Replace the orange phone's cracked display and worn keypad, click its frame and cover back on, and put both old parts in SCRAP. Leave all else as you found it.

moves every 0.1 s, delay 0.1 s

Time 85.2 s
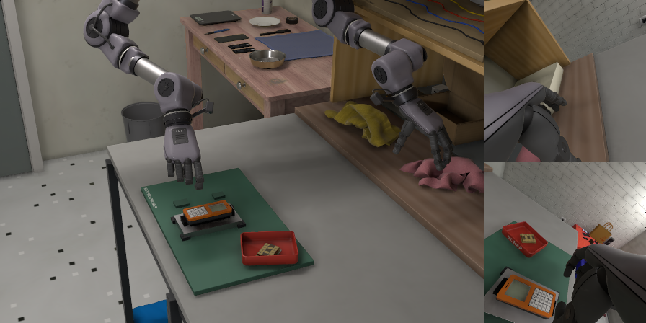C530 R468700569501600497524496403023t516521608i523573610m505544575r489540566l473538560e408636655 L603695595500600499422501562096t515512623i526395624m505394625r484394622l460398603e557632689

Rt500502499i500497499m500500499r500500499
Rt500511497i499490496m500500497r500500497l500500498
Rt500501500i500499500m500499500r500499500l500500499
Rt500503500i500495499m500499500r500499500
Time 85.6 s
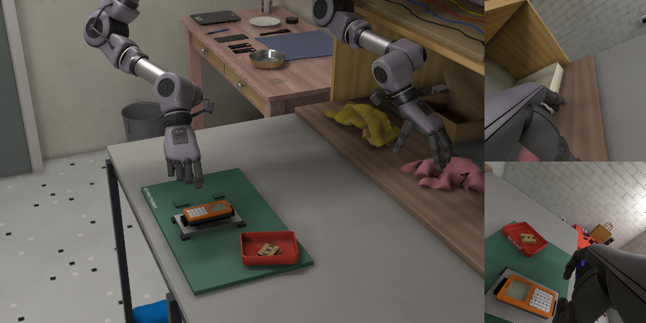C530 R468700569501600497524496403013t516527607i523566608m505543573r489540565l473538558e408636655 L603695595500600499422501562096t515512623i526395624m505394625r484394622l460398603e557632689

R501502500t499496502i500504502m500500501r500500502l500500501
R502505501t500497501
R503507501
R503508501
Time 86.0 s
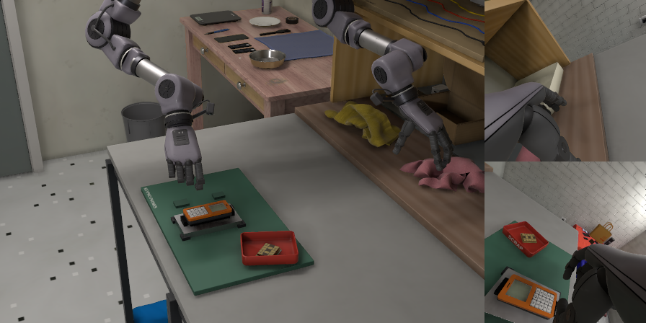C530 R469702569501600497524496403018t516523609i523570610m505543574r489540566l473538559e410637656 L603695596500600499422501562096t515512623i526395624m505394625r484394622l460398603e557632689

R503508500
R503508500
R503509501
R503508501500499500500
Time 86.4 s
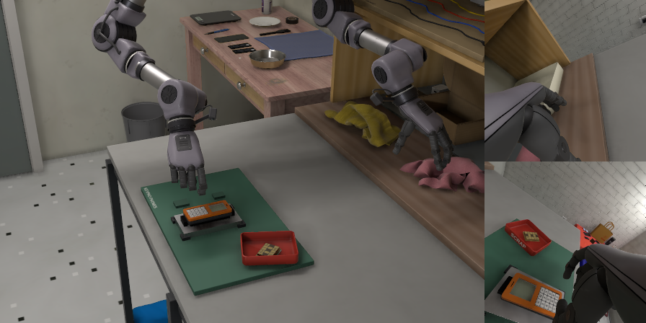C530 R470705570501600497524496403019t516523609i523570610m505543574r489540566l473538559e413640657 L603695595500600499422501562096t515512623i526395624m505394625r484394622l460398603e557632689

R503508501
R503508501
R503508501
R503508500
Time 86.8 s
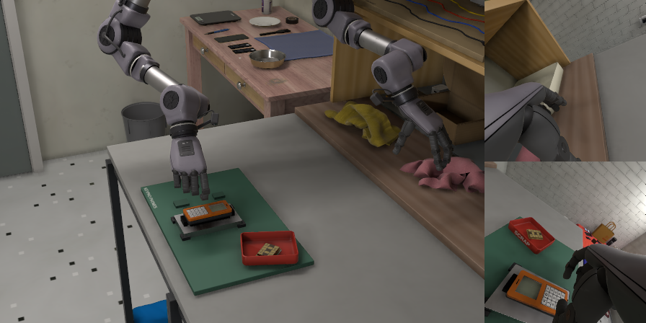C530 R471708570501600497525496403019t516523609i523570610m505543574r489540566l473538559e416642659 L603695596500600499422501562096t515512623i526395624m505394625r484394622l460398603e557632689

R503509500
R503508501
R503508501
R503508501
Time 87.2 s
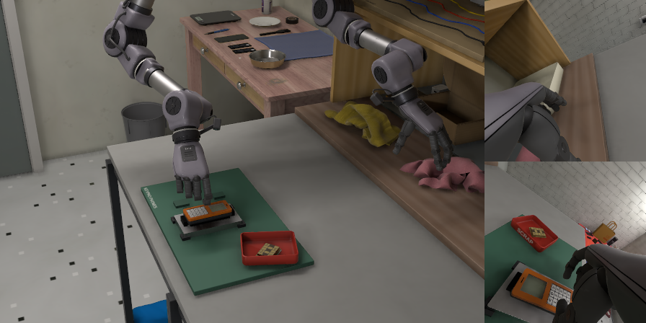C530 R473712570501600497525496403019t516523609i523570610m505543574r489540566l473538559e419644660 L603695596500600499422501562096t515512623i526395624m505394625r484394622l460398603e557632689

R503508500
R503508501
R503508501
R503508501
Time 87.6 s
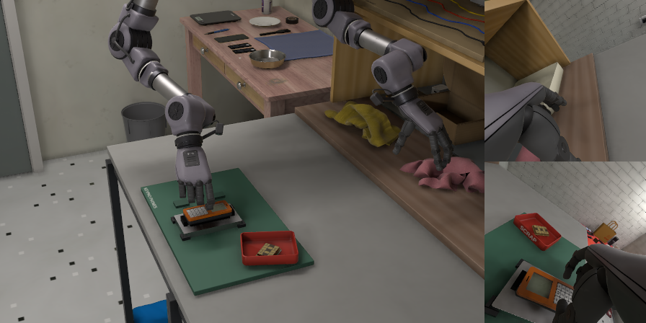C530 R474715571501600497525497403019t516523609i523570610m505543574r489540566l473538559e423645661 L603695596500600499422501562096t515512623i526395624m505394625r484394622l460398603e557632689

R503508500
R502509501
R501509502
R499509502500502500500
